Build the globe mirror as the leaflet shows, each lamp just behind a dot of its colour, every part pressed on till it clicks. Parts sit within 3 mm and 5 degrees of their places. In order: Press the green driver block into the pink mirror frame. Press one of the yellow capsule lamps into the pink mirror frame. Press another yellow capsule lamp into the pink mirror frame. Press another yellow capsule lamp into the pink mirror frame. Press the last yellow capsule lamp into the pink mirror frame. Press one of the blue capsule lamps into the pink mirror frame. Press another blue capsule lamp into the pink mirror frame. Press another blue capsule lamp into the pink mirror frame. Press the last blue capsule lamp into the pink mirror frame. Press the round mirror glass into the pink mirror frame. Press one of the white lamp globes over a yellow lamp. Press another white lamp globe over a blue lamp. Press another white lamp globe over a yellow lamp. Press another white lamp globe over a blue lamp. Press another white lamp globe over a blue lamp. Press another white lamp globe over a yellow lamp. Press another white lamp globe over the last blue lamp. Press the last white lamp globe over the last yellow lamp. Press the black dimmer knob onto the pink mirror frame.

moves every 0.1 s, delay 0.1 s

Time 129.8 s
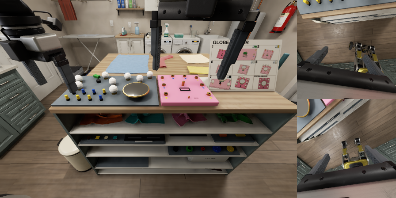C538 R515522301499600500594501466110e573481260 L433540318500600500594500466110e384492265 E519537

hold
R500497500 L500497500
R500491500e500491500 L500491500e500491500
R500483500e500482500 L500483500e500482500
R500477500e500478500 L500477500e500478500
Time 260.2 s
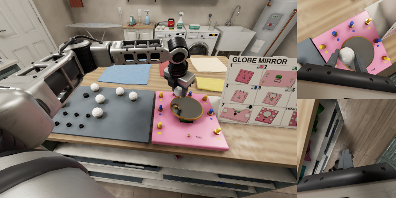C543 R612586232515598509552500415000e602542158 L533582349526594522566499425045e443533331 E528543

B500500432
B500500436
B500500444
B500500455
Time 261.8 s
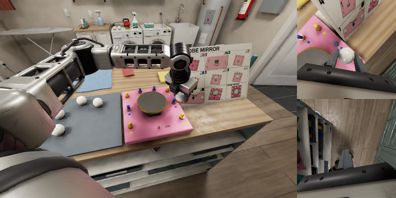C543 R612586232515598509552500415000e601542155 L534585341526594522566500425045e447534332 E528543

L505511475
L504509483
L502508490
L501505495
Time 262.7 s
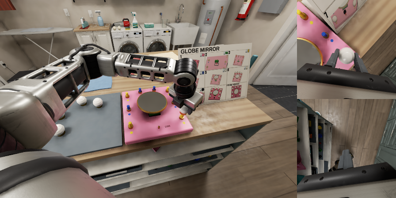C543 R612586232515598509552500415000e601542155 L536590331526594522566500425044e451538332 E528543

L500512500
L500511500
L500509500
L500508500
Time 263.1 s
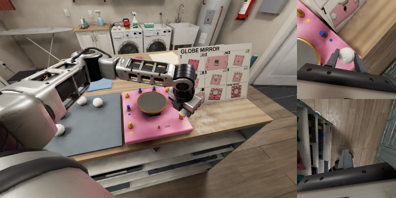C543 R612586232515598509552500415000e601542155 L536595331526594522566500425044e451540332 E528543

L500506500
L500503500
L500502500
L500502500
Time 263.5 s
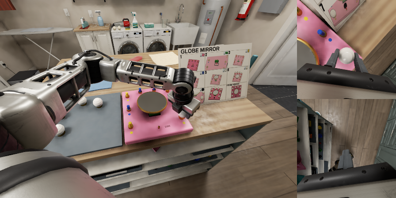C543 R612586232515598509552500415000e601542155 L536597331526594522566500425044e451541331 E528543

hold
hold
hold
L500504500e501499500
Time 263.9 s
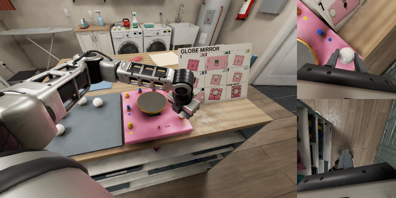C543 R612586232515598509552500415000e601542155 L536598331526594522566500425044e451541331 E528543

L500508500e501500500
L500509500
L500510500
L500512500
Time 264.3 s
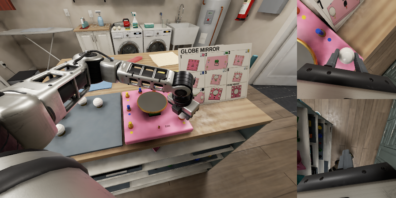C543 R612586232515598509552500415000e601542156 L537599331527594523566500425045e451541332 E528543

L500513499
L500513500
hold
hold
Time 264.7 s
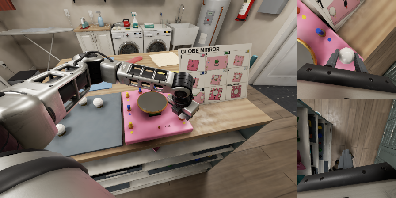C543 R612586232515598510552500415000e601542156 L537600331527593524566500425044e451542332 E528543

L500506500
L500501500
L500500500
L500499500499500500513
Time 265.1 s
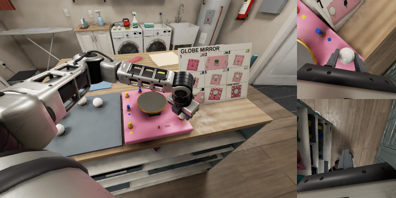C543 R612586232515598509552500415000e601542155 L536600331526594523566500425044e451541331 E528543

hold
hold
L500500500
L500499500
L500491500
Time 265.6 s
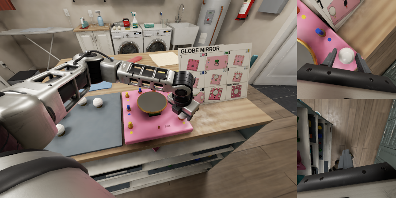C543 R612586232515598509552500415000e601542156 L536599331526594522566499425057e451541331 E528543

L497480500
L488471502
L477467505
L464476508
